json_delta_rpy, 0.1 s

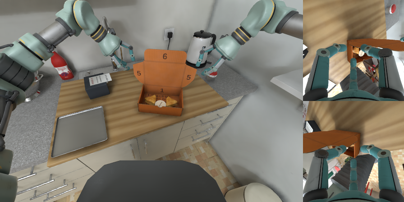R 584 -233 223, 7 52 -85, -61 -65 -45, 41, tips 0 -29 147, 25 15 146, -25 14 146. L 633 111 223, 16 -53 -83, 40 -74 54, 41, tips 0 29 147, 25 -14 146, -25 -15 147. Base. Head 0 47. Camera 107 -1 526, 68 0 -73, 0 -100 0

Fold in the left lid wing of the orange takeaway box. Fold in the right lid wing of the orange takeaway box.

{"right": {"position": {"x": 2.8, "y": 0.9, "z": -0.5}, "grip": 0.30}, "left": {"position": {"x": 1.3, "y": -1.4, "z": -0.4}}}
